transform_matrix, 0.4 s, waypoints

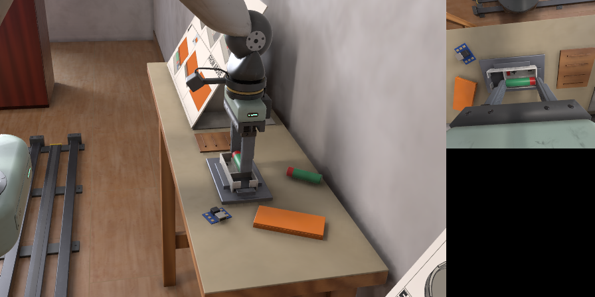R 535 -30 42, 0 0 -100, 0 100 0, 64. Camera 314 -806 490, 21 86 -47, 98 -21 4
matrix: -1.000 0.002 0.001 0.535 0.002 1.000 0.000 -0.030 -0.001 0.000 -1.000 0.042; gripper: 0.064

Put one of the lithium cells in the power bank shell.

gripper: 0.079
